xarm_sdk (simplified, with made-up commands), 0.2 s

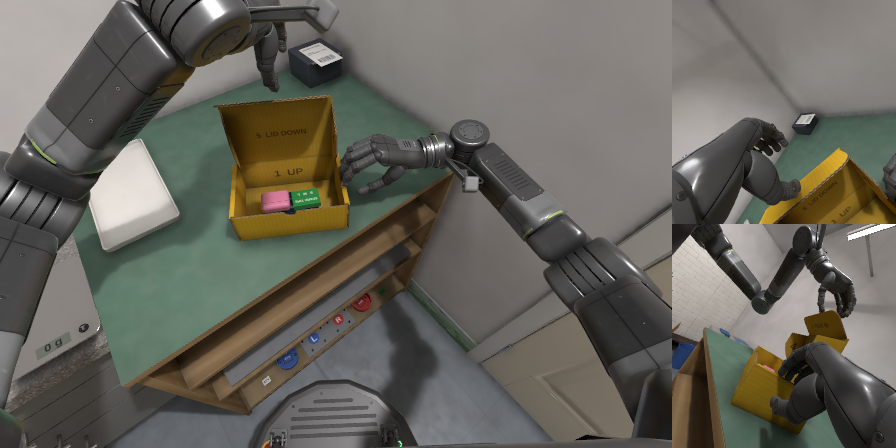R 499 -65 913, -12 72 -68, -2 68 73, 32, tips 15 23 124, 21 70 125, 5 70 125, -13 70 122, -27 72 109. L 551 59 1126, 39 -4 -92, -92 8 -39, 52, tips 15 -13 124, 21 -81 126, 4 -81 125, -12 -81 122, -27 -83 109. Base. Head -2 52. Camera 88 -16 1364, 58 -1 -82, -4 -100 -1
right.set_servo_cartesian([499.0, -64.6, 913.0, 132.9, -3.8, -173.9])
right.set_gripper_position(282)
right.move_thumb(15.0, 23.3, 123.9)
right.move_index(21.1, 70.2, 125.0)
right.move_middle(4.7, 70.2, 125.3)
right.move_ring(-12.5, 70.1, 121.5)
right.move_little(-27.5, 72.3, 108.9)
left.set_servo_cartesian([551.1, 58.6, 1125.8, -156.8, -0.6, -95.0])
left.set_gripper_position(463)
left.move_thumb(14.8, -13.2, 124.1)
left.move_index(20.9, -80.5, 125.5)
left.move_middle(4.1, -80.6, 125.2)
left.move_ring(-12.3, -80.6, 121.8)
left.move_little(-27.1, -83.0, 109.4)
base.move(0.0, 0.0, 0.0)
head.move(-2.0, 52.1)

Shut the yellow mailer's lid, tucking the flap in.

right.set_servo_cartesian([497.4, -65.1, 900.0, 134.8, -4.9, -174.1])
right.set_gripper_position(149)
right.move_thumb(15.1, 23.3, 123.9)
right.move_index(21.1, 69.6, 125.6)
right.move_middle(5.1, 50.7, 119.0)
right.move_ring(-12.5, 70.1, 121.4)
right.move_little(-27.5, 72.2, 108.9)
left.set_servo_cartesian([572.8, 61.7, 1113.7, -164.9, 0.1, -95.5])
left.set_gripper_position(465)
left.move_index(21.1, -80.9, 125.5)
left.move_middle(4.1, -80.8, 125.0)
left.move_ring(-12.5, -80.6, 121.3)
